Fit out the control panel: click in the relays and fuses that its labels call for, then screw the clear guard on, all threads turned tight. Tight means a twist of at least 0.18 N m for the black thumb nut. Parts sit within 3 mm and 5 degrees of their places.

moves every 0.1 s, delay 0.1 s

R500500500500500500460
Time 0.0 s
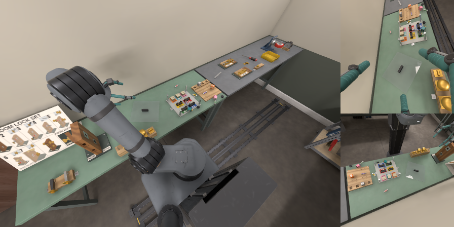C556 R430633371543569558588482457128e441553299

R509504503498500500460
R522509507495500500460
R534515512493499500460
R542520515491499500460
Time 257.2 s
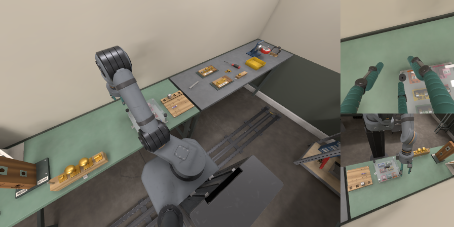C556 R407663391477593529545483588071e452557333

hold
hold
hold
hold
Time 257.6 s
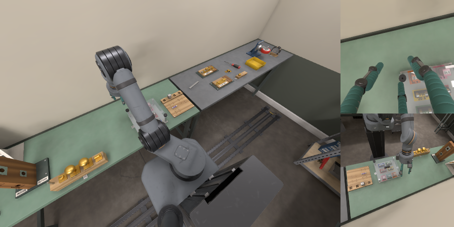C556 R407663391477593529545483588071e452558333

hold
hold
hold
hold
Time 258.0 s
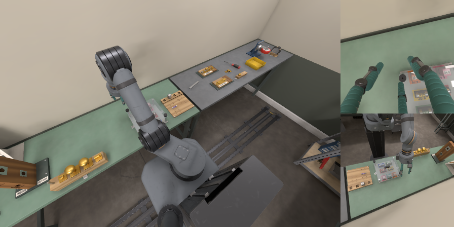C556 R407663391477593529545483588071e452558333

hold
hold
hold
hold
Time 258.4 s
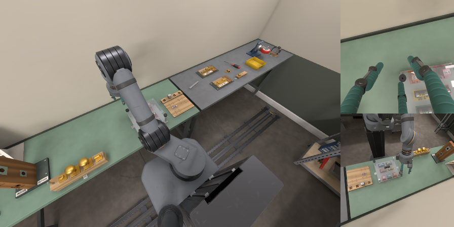C556 R407663391477593529545483588071e452558333

done
